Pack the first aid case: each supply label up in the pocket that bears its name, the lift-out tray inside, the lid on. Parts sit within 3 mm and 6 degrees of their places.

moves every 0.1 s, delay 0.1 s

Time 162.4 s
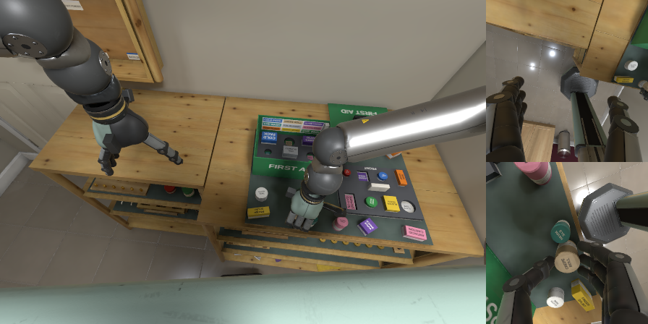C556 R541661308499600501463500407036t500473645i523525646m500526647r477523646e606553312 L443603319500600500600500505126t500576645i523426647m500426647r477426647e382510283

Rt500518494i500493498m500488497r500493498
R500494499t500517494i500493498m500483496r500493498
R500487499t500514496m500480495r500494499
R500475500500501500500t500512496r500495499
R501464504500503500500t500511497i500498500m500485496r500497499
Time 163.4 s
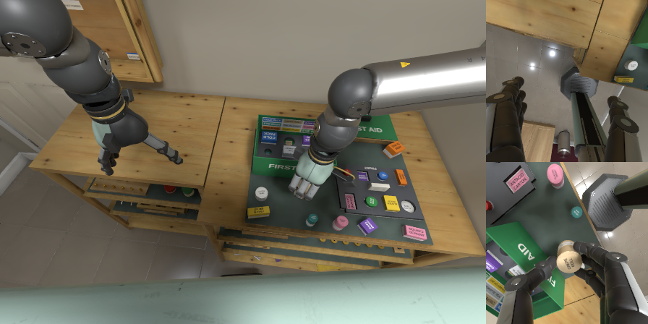C556 R542633324499600501440501420035t500476644i523519645m500529648r477517645e609535309 L443602319500600500600500505126t500576645i523426647m500426647r477426647e382510283

R503489563500531499500i500502501e483496511
R503497563500531500500t500503499r500501500e479502514
R504502562501531500500m500491498r500501500
R504509562501531499500t500503499i500501500m500492498
R503518560501531499500m500491498
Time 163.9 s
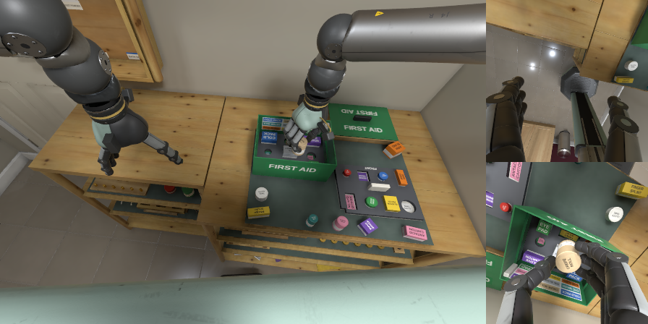C556 R544630359500600500405500468035t500474645i523521646m500527648r477520646e600532314 L443603318500600500600500505126t500576645i523426647m500426647r477426647e382510283

R503530555501528500500t500505499m500490498
R503537546501523500500t500507498i500499499m500489497r500499499
R503538531502516499500t500508497r500498499
R501533517502510499500t500508498i500498500
R501523506t500509498i500498500m500488497r500498500
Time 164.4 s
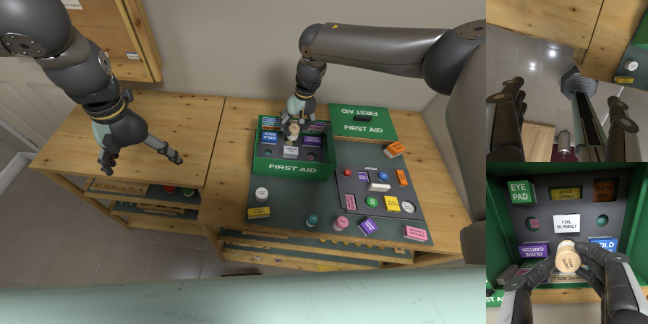C557 R545647383501600500401501511035t500475645i523520645m500527647r477519645e581546323 L443603318500600500600500505126t500576645i523426647m500426647r477426647e382509282

R501514500t500510497i500498500m500487497r500498500
R501506498
Rt500509498m500489497
Rt500507498i500501500r500501500
R500500499t500506499m500490498
Rt500505499
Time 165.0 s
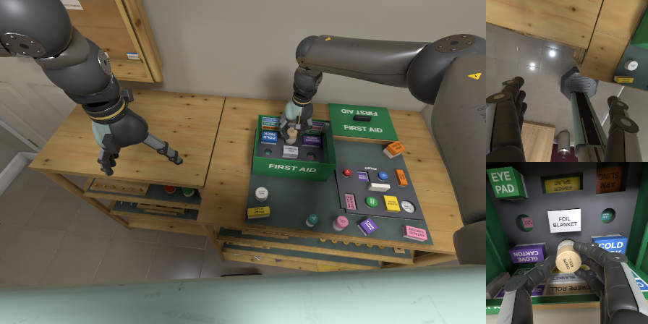C556 R545653385501600501401501513035t500475645i523519645m500528647r477518645e578551324 L443603318500600500600500505126t500576645i523426647m500426647r477426647e382509283

Rt500504499i500501501m500491498r500501501
R502500500500500503500
R503501501500500504500i500501500
R502503500500500503500t500504499r500501500
R500504500i500501500
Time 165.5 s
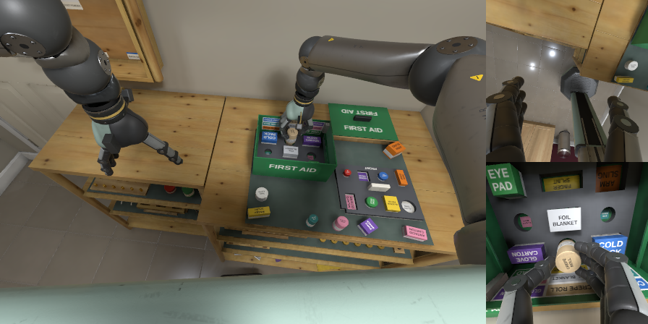C556 R546653386498600501401498513035t500475645i523520646m500527647r477519646e579552324 L443603318500600500600500505126t500576645i523426647m500426647r477426647e382510283

R500505499t500503499
R500505498t500504499m500489497
R500505498t500506499i500499500r500499500
R500504499t500508498m500489497
R501504499t500509498r500498500
